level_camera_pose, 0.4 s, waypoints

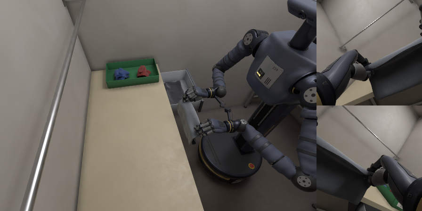R 164 728 654, -82 55 -15, -54 -83 -11, 2, tips 15 36 125, 21 54 127, 5 53 126, -12 45 121, -27 49 109. L 204 728 457, -83 55 -6, 55 83 11, 3, tips 15 -35 125, 22 -52 126, 5 -53 127, -12 -45 121, -28 -49 110. Base. Camera 1636, 0 76 65, 100 0 0
R541682413418555485446417489002t500500500i500500500m500500500r500500500l500500500 L551682364417555494555583511003t500500500i500500500m500500500r500500500l500500500 B500500500

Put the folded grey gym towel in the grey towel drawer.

R543680416419557486444418489000t505538480i498475489m500489494r501498499 L553680367418557494557582512000t505461480i497523489m500512494r500502499
